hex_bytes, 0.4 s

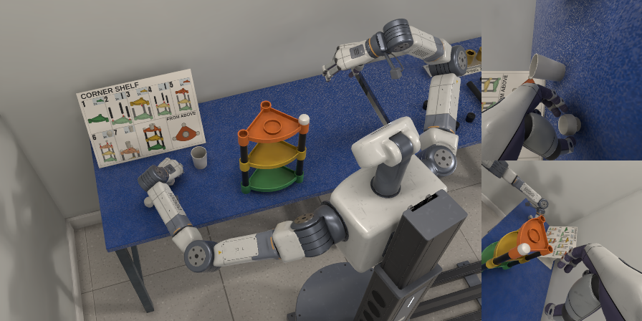R 262 1155 1143, -18 93 31, -97 -13 -19, 60, tips 15 9 124, 24 84 125, 7 84 125, -10 40 66, -21 39 59. L -316 1600 1076, -31 90 30, -70 0 -72, 41, tips 15 -19 124, 24 -75 125, 6 -75 125, -10 -41 66, -22 -39 60. Base. Camera 1632, -3 81 58, 100 3 0

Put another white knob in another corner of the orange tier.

8008008008008008005FD80080080080080080080080080080080080080080080080A802818800800800B718027BD80180085D8017FF85E800800800800800800800800800800
